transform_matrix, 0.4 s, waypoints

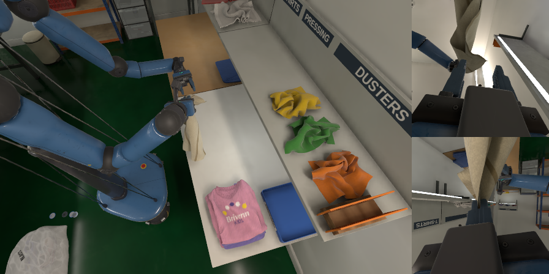R 519 -92 421, 35 78 -53, -94 28 -20, 3. L 546 116 265, 11 -99 5, 99 11 0, 50. Base. Camera 481 -612 1002, 10 50 -86, 97 -24 -3
right matrix: 0.004 -0.938 0.345 0.519 -0.561 0.284 0.778 -0.092 -0.828 -0.197 -0.525 0.421; gripper: 0.003
left matrix: 0.011 0.994 0.109 0.546 -0.051 0.110 -0.993 0.116 -0.999 0.005 0.052 0.265; gripper: 0.050
base: 0.000 0.000 0.000

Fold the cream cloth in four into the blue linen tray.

right matrix: 0.038 -0.893 0.449 0.516 -0.719 0.288 0.633 -0.090 -0.694 -0.346 -0.631 0.423; gripper: 0.005
left matrix: 0.011 0.994 0.109 0.545 -0.075 0.110 -0.991 0.111 -0.997 0.003 0.076 0.266; gripper: 0.053
